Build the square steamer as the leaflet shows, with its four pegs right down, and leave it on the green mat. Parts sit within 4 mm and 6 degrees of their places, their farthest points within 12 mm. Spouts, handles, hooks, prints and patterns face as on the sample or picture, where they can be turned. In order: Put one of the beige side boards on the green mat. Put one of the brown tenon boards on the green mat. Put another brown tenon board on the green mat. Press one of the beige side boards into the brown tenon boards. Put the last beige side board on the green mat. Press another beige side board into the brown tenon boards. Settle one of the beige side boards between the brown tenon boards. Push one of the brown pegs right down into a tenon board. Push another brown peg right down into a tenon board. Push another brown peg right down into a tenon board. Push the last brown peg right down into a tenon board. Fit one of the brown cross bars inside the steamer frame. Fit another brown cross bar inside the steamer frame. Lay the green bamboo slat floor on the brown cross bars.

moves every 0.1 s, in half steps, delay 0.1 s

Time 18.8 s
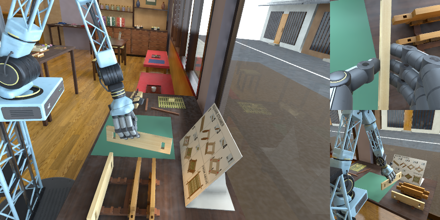C527 R474630441535593486481492402009t500482675i530514678m500514678r470514678e404460454

R503510518502484500500e510506470
R503514518500484500500e514508482
R503532522500482500500e531520465
R501554522502480500500
R503556518502484500500
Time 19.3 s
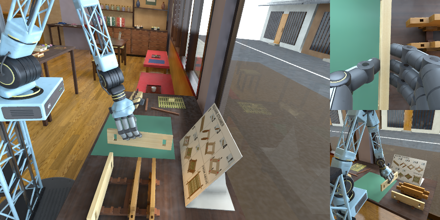C527 R474637446537593492497492400009t500482675i530514678m500514678r470514678e412465445

R501544510
R499524504
R498510500
hold
hold
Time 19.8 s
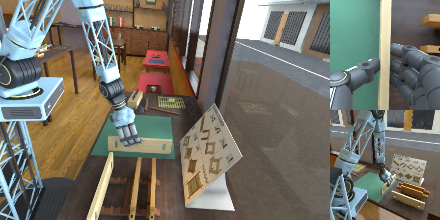C527 R474645448537593494502493400009t500482675i530514678m500514678r470514678e418470439

R500508500
R500516500498502498500
R500518500
R498514502
R498512500
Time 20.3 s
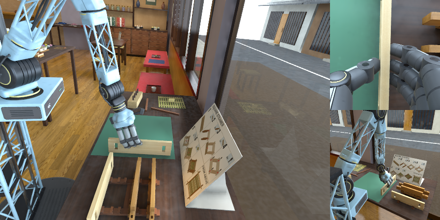C527 R475648448538592493501492400009t500482675i530514678m500514678r470514678e421472438

R500510500
R500506500
hold
hold
hold
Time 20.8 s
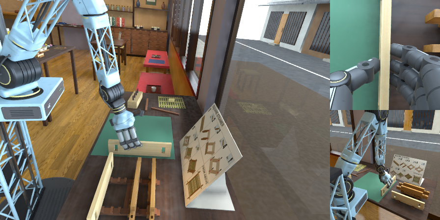C527 R474650449538592493501492400009t500482675i530514678m500514678r470514678e423474437

Rt500514494i500492497m500493497r500492497
Rt500499500i500499500m500499500r500499500
Ri500501500m500501500r500501500
hold
Rt500500499i500501500m500501500r500501500
Ri500501500m500501500r500501500
Rt500496500i500505500m500505500r500505500
Rt500492501i500509500m500508500r500509500
Ri500507500
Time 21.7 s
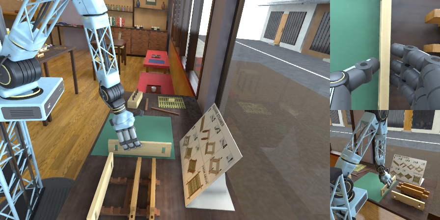C527 R474650449538592493501492400017t500478675i530518678m500518678r470518678e423474436

Rt500496501r500505500
Rt500499500
Rt500501500
hold
R500498500
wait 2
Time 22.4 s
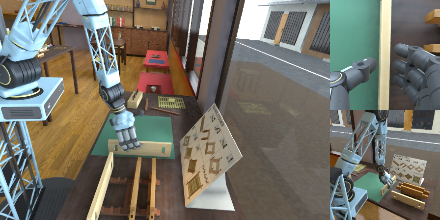C527 R474650449538592493501492400027t500473676i530524678m500524678r470524678e423474437

hold
hold
R500490500
R500472500
R500448498
R501426496500502502500
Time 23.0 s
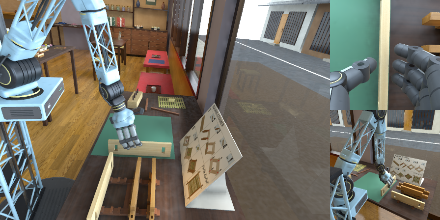C527 R474644448538592493501492400027t500473676i530524678m500524678r470524678e417469440

R503432493500506502500
R505462491500510502500
R508488487501512504500
R508496487501512504500
R506494487500510502500
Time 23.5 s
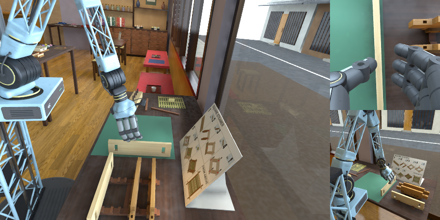C527 R476634446535593491492493401027t500473676i530524678m500524678r470524678e408462453

R506494487498510502500
R506496485499512504500
R509494489501512504500
R508494487500512502500
R506496485500510502500
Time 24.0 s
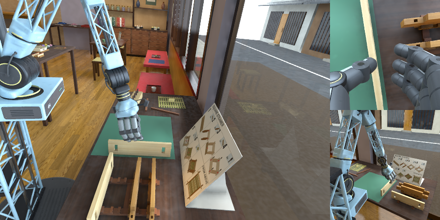C527 R478633442532594488483493402027t500473676i530524678m500524678r470524678e408463463

R508496485500512502500
R511496480501518504500
R515498476501522504500
R514500474499522506500
R514500472499522506500e525530559
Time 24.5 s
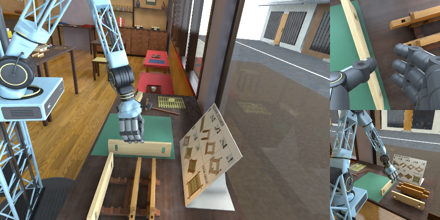C527 R481632436526595485467494406027t500473676i530524678m500524678r470524678e413468483

R514500472501524504500e524528541
R522500454504536499500e532530526
R531502437505550493500
R536502426507558491500
R536500426511558492500
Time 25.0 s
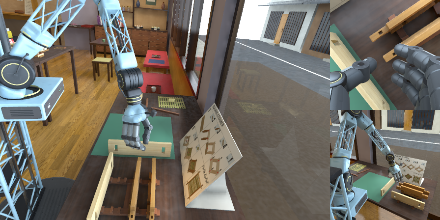C527 R486632425521596480438497421027t500473676i530524678m500524678r470524678e420475489

R536498426514558498500
R538500424517558506500
R538500426520556513500
R538500426523554519500
R533500431521552519500
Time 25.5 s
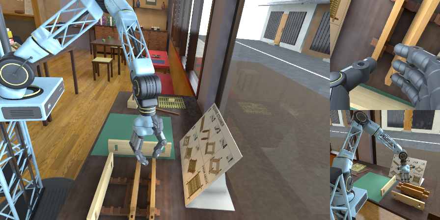C527 R497632403504599490405500470027t500473676i530524678m500524678r470524678e442496488

R530502437517548518500
R520510457512534510500
R512518472507518503500
R505514489504508499500
R502506498
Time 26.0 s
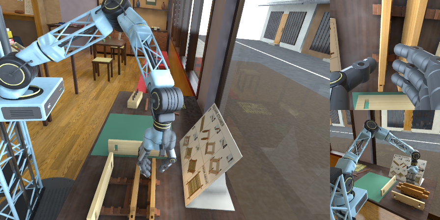C527 R502634393493600500400493497027t500473676i530524678m500524678r470524678e454508478

hold
hold
R496518503498500500500
R494536501498502500500
R496552501
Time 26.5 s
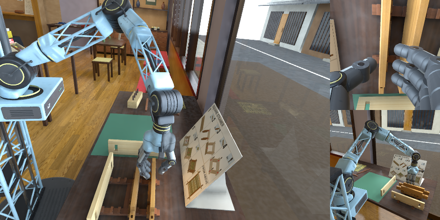C527 R501637393493600500400493497027t500473676i530524678m500524678r470524678e454509478

R500556498
R500550500e516530498
R500536500
R498516500
hold
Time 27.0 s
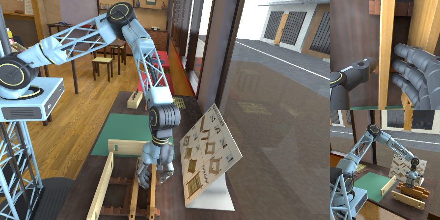C527 R501650393493600500400493498027t500473676i530524678m500524678r470524678e458517476

R500500500
hold
Rt500502500i500497500m500498500r500498500
Rt500505500i500494500m500494500r500495500
Rt500505500r500495500
Rt500505500i500494500m500494500r500495500
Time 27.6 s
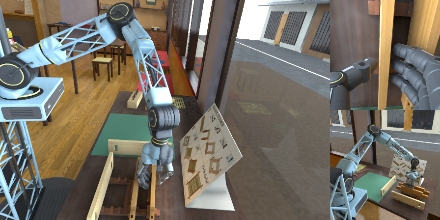C527 R501650393493600500400493498020t500477676i530520679m500520678r470521678e458516476

Rt500505500i500494500m500494500r500495500
Rt500505500i500494500m500494500r500495500
Rt500505500i500494500m500494500r500495500
Rt500500499i500499500m500499500r500495500
Rt500506498i500496498m500496498r500497499
Rt500517493i500491496m500491496r500493497
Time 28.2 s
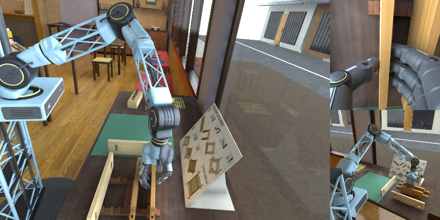C527 R501650393493600500400493498011t500479676i530514679m500514679r470514678e458516476

Rt500527487i500486494m500486494r500488494
Rt500530485i500484493m500484493r500486494
R500496500
R500480500t500528486
R500460500
R500436500
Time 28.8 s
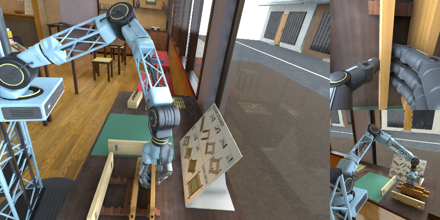C527 R501647393493600500400493498009t500482676i530513678m500514678r470514678e457514477

R497416505500496500500
R491408520500482500500e460442528
R481412537500466500500
R473442554498452500500
R468474561498442502500
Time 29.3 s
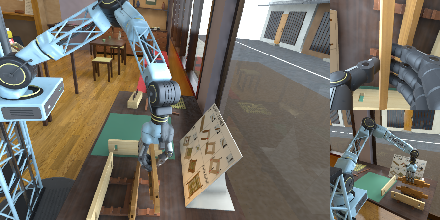C527 R499627397494600499401494484009t500482676i530513678m500514678r470514678e448502482

R465494568500436502500
R465498570500436502500
R465498570500436502500
R465500568500436502500
R465500566500438500500
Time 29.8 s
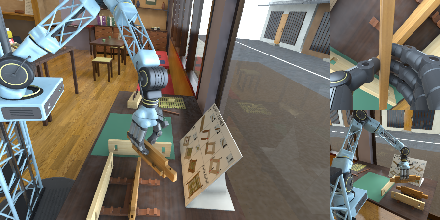C527 R490624415495600495426493433009t500482676i530513678m500514678r470514678e433486489

R465500568500438500500
R465498568500438500500
R465500568500436502500
R465500568500436502500
R465500568500438500500e450466501
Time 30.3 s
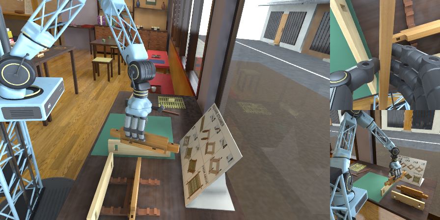C527 R480624433499600493477493403009t500482676i530513678m500514678r470514678e418474489

R465500568500438500500e451468499
R465500568500438500500
R465498566500438502500
R465498566500438502500
R465500568500436500500
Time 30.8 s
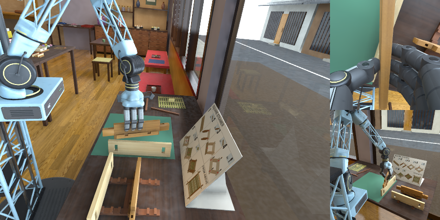C527 R471625451503600493536492407009t500482676i530513678m500514678r470514678e405465488

R465500568502436500500
R465498568502438502500
R465498566500438502500
R465500566500438500500
R465502566502438500500
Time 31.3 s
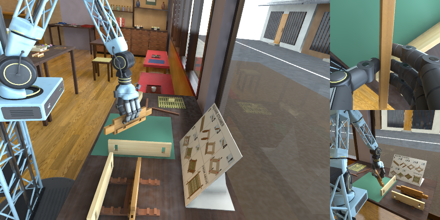C527 R461625471506600495585492449009t500482676i530513678m500514678r470514678e393459484

R465510566502436502500
R467524563500440502500
R475554552500452500500
R483580535502468500500
R492586515502484502500
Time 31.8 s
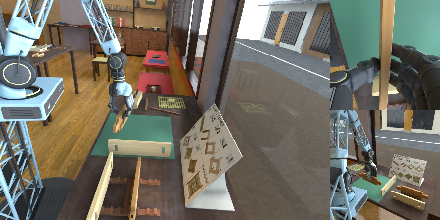C527 R452634487508600499600492499009t500482676i530513678m500514678r470514678e399462486

R496574503
R498556498
R500538498
R502518500
R500506500
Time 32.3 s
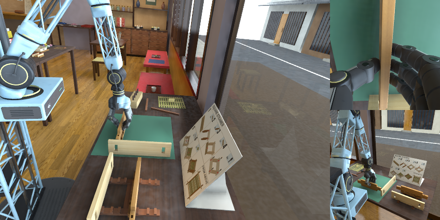C527 R452650488507600500600493503009t500482676i530513678m500514678r470514678e414470486

hold
hold
hold
hold
hold
R501502492502500498500
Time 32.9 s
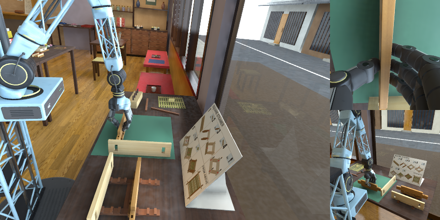C527 R452650488507600500600493503009t500482676i530513678m500514678r470514678e415470486

R500508486501500496500
R499508482
R500504486502500498500r500485493
R500502486
R500502484
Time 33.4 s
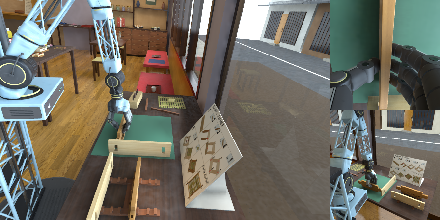C527 R452651485510600501599490502009t500482676i530513678m500514678r470514678e417470481

R500502486
R500502486
hold
R499502496
hold
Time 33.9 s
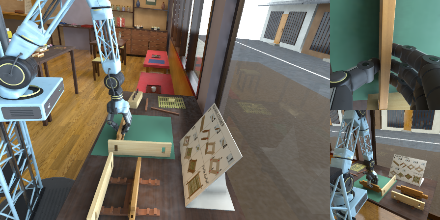C527 R452651482510600501599490502009t500482676i530513678m500514678r470514678e418470477

hold
Rt500514494i500492497m500492497r500492497
Rt500501500i500499500m500499500r500499500
R500500498t500499500i500501500m500501500r500501500
hold
Rt500500499i500501500m500501500r500501500
R500500500t500499500
Rt500496500i500505500m500505500r500505500
R500496500t500492500i500511499m500510499r500509500
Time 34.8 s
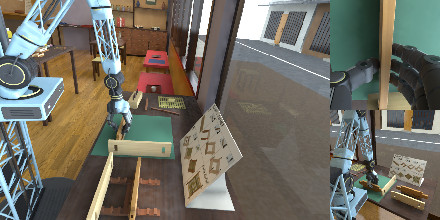C527 R452651482510600501599490502015t500478676i530516679m500516679r470517678e417470477

R500482500t500492500i500509500m500508500r500507500
R498462500t500496500i500505500m500505500
R498438500t500501500i500501500
R501424494t500502500
R512430468
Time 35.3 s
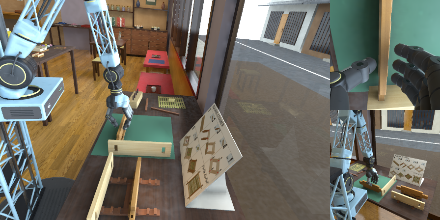C527 R452641482510599501599490502028t500473676i530524678m500524678r470524678e409465478

R522448438
R528474415
R531492405498500502500
R533500402
R533502402e526510456
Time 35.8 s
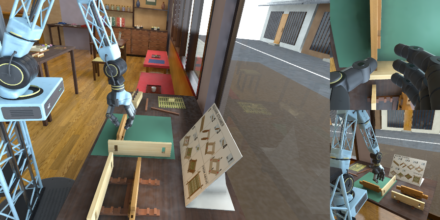C527 R459632460509600501600491502027t500474676i530524678m500524678r470524678e402459465

R531502403e524510456
R533500402e524512454
R533500402
R531500403
R533500402498500500500
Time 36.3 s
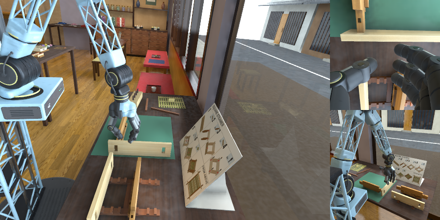C527 R468632433509600501600491503027t500474676i530524678m500524678r470524678e408462452

R531500403
R533500402
R533500402
R531500403
R531500405500500500500
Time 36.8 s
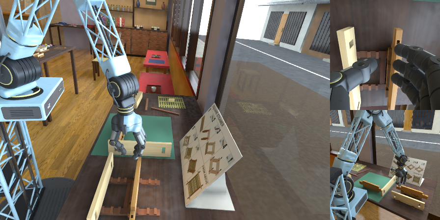C527 R476632410508600501600492503027t500474676i530524678m500524678r470524678e413466441

R531500405
R531500405498500500500
R528500411
R524504426
R516514453
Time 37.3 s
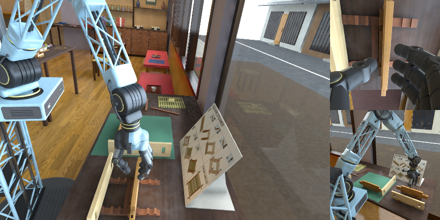C527 R485632383508600501600492503027t500474676i530524678m500524678r470524678e419474426

R509522479
R503516493
hold
hold
hold
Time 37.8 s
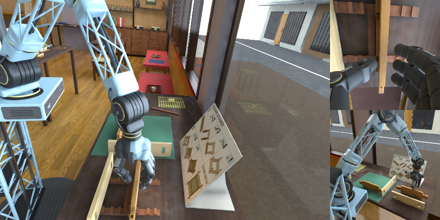C527 R486635380508600500600492503027t500474676i530524678m500524678r470524678e422477423

hold
hold
R500518500500500502500
R500536500
R500552500498500502500
R498556500
